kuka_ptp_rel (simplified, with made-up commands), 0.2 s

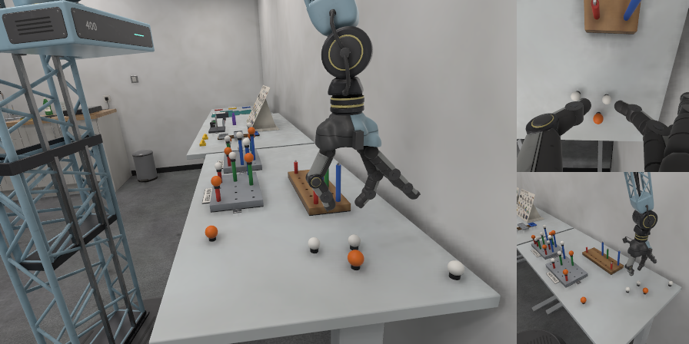R joints 14 66 1 95 0 20 -25, 712 -149 104, 0 1 -100, 98 21 0, 40, tips 0 -33 176, 30 125 157, 0 31 178, -30 124 158. Torso joints 843. Camera 635 -721 364, -16 93 -32, 99 14 -8

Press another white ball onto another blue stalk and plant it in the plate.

PTP_REL {A1 1.06, A2 2.89, A3 0.12, A4 -4.05, A5 -0.33, A6 1.15, A7 -0.75}
GRIP(39.9)
